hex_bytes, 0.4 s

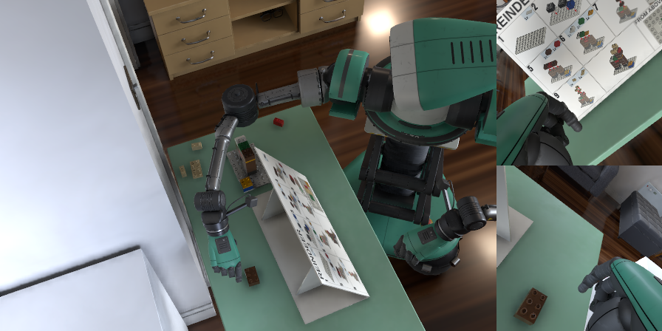R -157 1448 596, 1 100 1, 26 1 -97, 41, tips 15 8 124, 15 85 125, 7 44 74, -10 40 66, -21 39 59. L 308 1424 612, -3 100 2, 97 3 24, 30, tips 15 -16 124, 15 -77 125, 7 -44 74, -10 -40 66, -22 -39 59. Base. Camera 1546, -7 84 53, 100 8 0

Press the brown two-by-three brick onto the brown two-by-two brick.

9758779F38038007E0927800800800800800800800800800800800800800800800800800800800800800B16800800800800800800800800800800800800800800800800800800
